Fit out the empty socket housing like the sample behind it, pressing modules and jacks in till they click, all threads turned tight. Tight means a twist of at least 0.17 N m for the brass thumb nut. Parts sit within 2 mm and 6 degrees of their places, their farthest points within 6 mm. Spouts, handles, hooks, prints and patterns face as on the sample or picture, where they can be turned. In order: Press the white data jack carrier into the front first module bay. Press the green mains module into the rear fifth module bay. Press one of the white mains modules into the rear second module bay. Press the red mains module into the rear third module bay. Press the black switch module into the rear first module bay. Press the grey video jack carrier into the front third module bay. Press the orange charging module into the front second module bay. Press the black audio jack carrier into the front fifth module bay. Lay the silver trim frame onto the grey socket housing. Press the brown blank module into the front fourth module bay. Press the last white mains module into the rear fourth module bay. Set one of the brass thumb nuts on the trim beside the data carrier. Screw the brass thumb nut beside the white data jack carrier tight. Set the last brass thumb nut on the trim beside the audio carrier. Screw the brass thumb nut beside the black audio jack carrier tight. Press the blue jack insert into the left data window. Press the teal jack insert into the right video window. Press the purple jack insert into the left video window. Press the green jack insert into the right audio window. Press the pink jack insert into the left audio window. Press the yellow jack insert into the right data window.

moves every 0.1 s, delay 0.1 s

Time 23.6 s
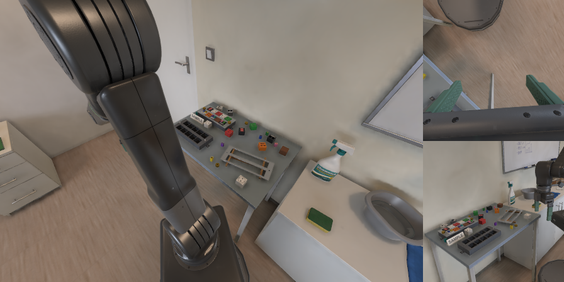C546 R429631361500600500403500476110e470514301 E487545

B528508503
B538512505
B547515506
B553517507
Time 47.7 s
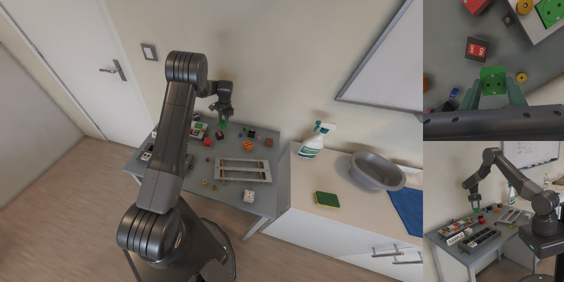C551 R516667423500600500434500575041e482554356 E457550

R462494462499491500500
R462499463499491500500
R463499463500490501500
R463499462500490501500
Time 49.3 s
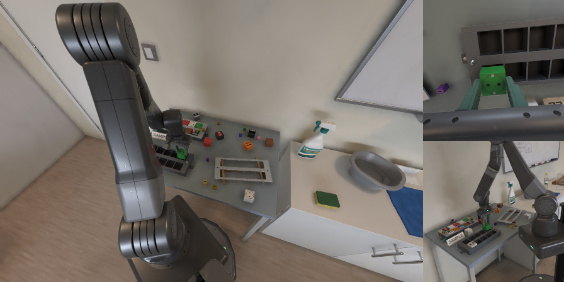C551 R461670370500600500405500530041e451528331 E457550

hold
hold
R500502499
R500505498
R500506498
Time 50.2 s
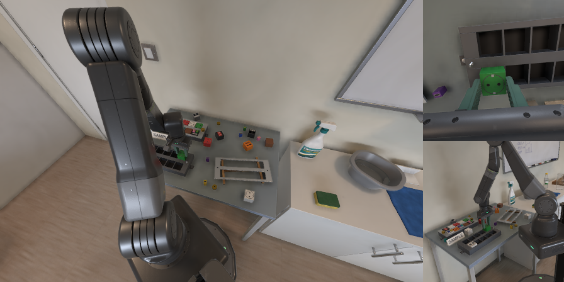C551 R461673370500600500405500530041e451530334 E457550

R500504499
R500509499
R500510499
R500509499
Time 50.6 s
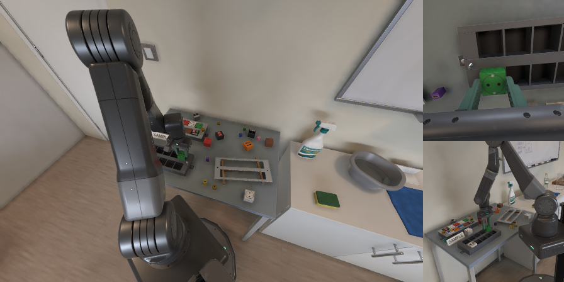C551 R462675370500600500405500530041e450531336 E457550

R500509499
R500509499
R500509499
R500512499
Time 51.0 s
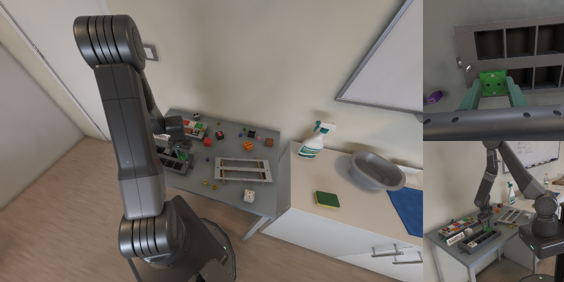C551 R462678370500600500405500530041e450533339 E457550

R500513499
hold
hold
R500505499
R500498499
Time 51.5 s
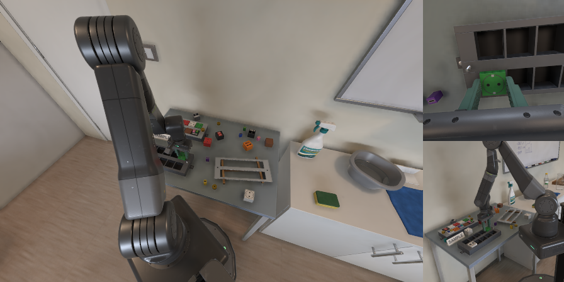C550 R462678370500600500405500530041e450533339 E457550

R500497499
hold
hold
R500498499500500500511
hold
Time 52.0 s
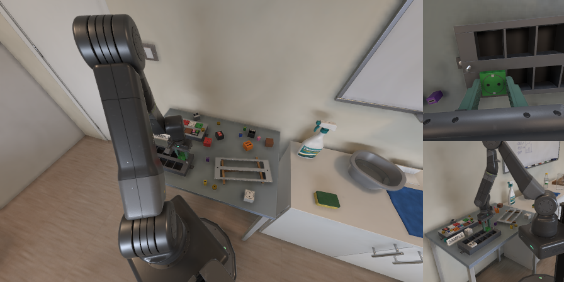C551 R462678370500600500405500530041e450533338 E457550

hold
R500499499
hold
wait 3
R499494500
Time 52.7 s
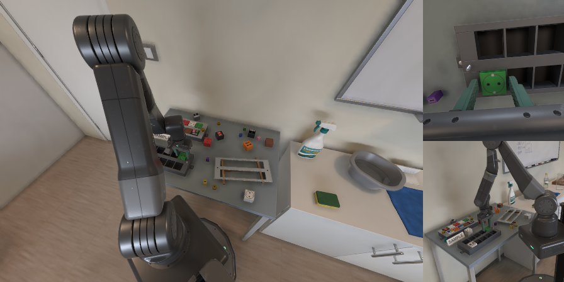C551 R462678370500600500405500530052e450533338 E457550

R498489502
R496488510500499500500
R494492518500498500500
R490496529500497500500
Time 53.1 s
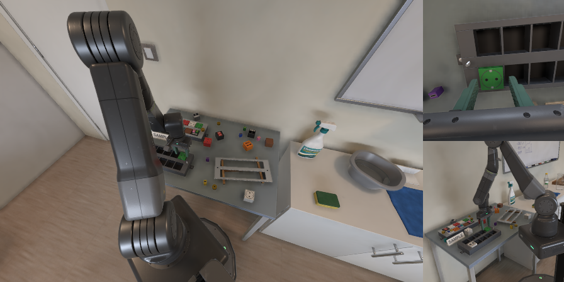C551 R461674372500600500405500530052e450531336 E457550

R488499537500497500500
R486500541500497500500
R486500541501497500500
R487500538501497500500
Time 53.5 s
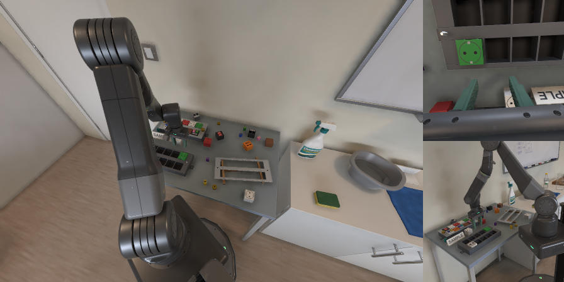C551 R456674387500600499403500526052e448535341 E457550

R489502532501497500500
R492505522
R496506513500499500500
R498503505
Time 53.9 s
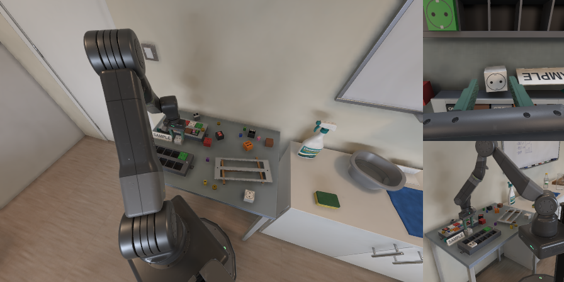C551 R451676402500600500402500522052e445543348 E457550

hold
hold
hold
hold
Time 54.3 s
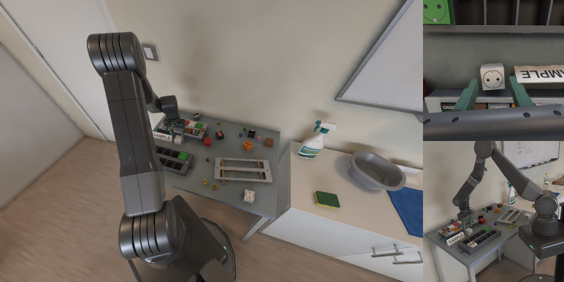C551 R451676403500600500402500521052e445543348 E457550

hold
R501504498
R501508498
R500509498
R500507499
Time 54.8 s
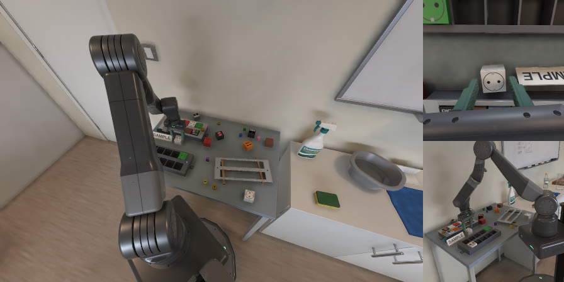C551 R451679403500600499402500521052e445544349 E457550

R500504499
hold
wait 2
R500499499501500501478
hold
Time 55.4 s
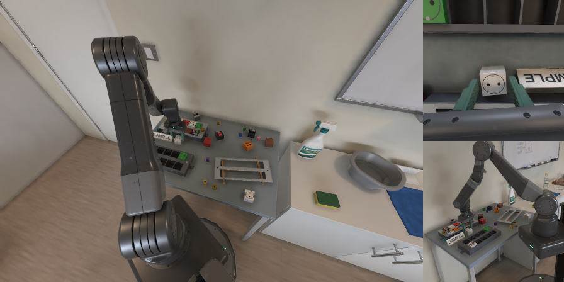C551 R451680403500600500402500521052e445545350 E457550

R500499499500500500500
hold
hold
hold
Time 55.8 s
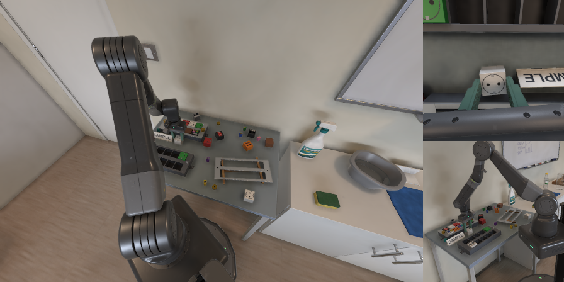C551 R451680403500600500402500521041e445545350 E457550

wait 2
R500494498
R500486498
R499476498
R497469496
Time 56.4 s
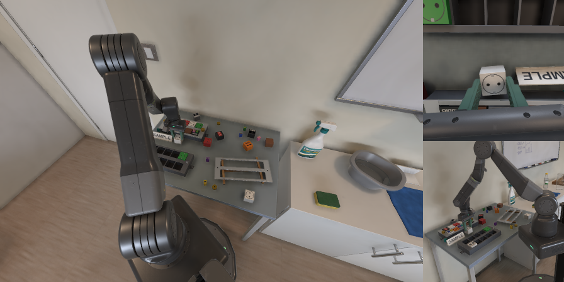C551 R451675402500600500402500521041e445542347 E457550

R490473488500501500500
R481481480500503500500
R471490472500504500500
R466497466500503500500
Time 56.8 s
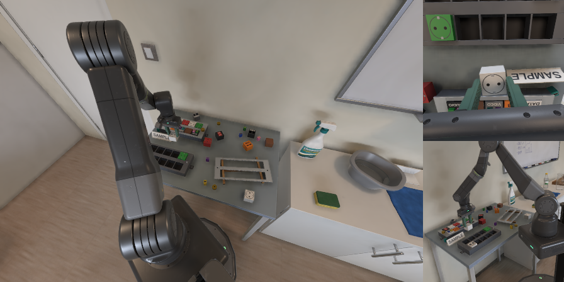C551 R445667397500600500403500524041e444536340 E457550

R466503465500503500500
R469507468500504500500
R477509477
R487508486500502501500
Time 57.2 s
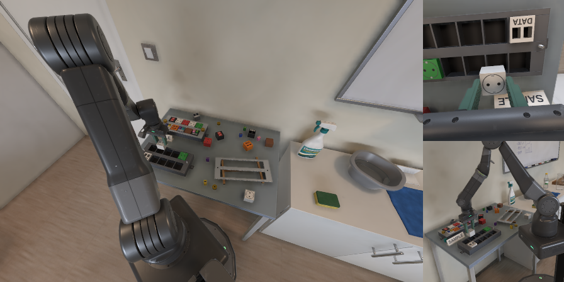C551 R431669383500600501404500529041e436532333 E457550

R495505493
R499501497
hold
hold
R500501499
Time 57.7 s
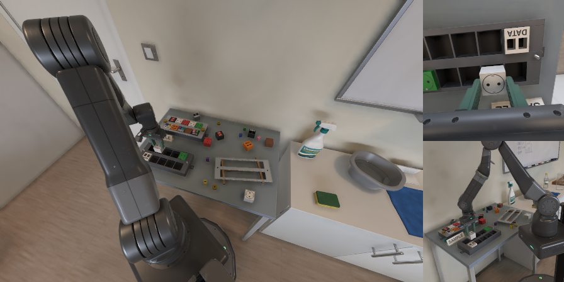C551 R428671381500600500405499530041e433533332 E457550

R500504498
R500505498
R500505499
hold
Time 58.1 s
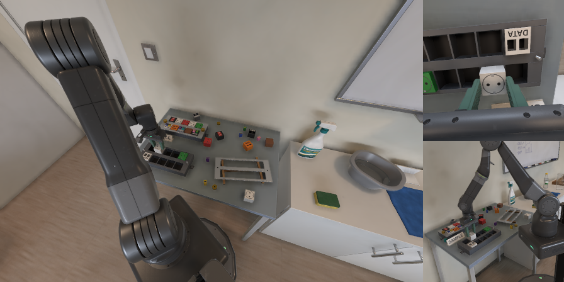C551 R428672380500600500405499530041e432534333 E457550

hold
hold
R500504499
R500508499
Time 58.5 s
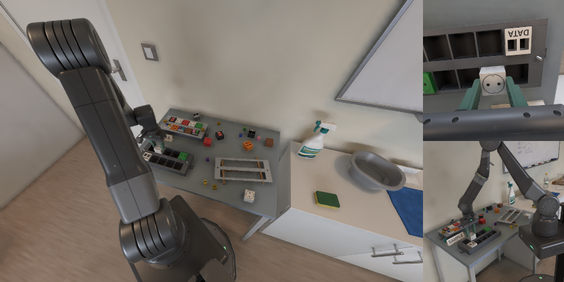C551 R428673381500600500405499530041e432534334 E457550

R500510499
R501510499500500500500
R501509499
R500508499
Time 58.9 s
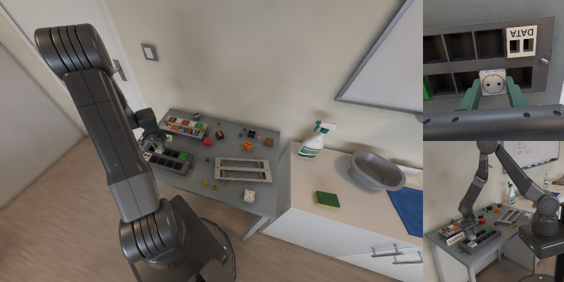C551 R429678380500600500405500530041e431537337 E457550

R500508499
R500511499
R500512499
hold
